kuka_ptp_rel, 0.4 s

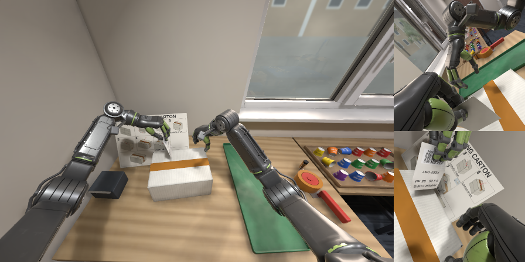R joints 49 15 -31 94 39 -88 4, 562 -65 220, 2 1 -100, 81 59 3, 55, tips 15 14 124, 21 84 125, 4 86 125, -13 83 121, -28 82 110. L joints 61 23 -30 65 96 -87 -60, 572 103 271, 2 -38 -93, -6 92 -38, 0, tips 16 -42 124, 21 -52 125, 5 -53 125, -12 -50 120, -27 -50 110. Torso joints 462. Base. Head -5 38. Camera 111 -6 664, 79 -6 -62, -8 -100 0

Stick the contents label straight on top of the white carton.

R: PTP_REL {A1 0.01, A2 -0.73, A3 -0.56, A4 -0.38, A5 -0.67, A6 0.30, A7 0.41}
R: GRIP(47.1)
R: SET_thumb({thumb_x 0.0, thumb_y -2.5, thumb_z 0.0})
R: SET_index({index_x -0.1, index_y -6.1, index_z 0.0})
R: SET_middle({middle_x 0.1, middle_y -6.2, middle_z 0.0})
R: SET_ring({ring_x 0.0, ring_y -6.2, ring_z 0.0})
R: SET_little({little_x 0.3, little_y -4.8, little_z 0.2})
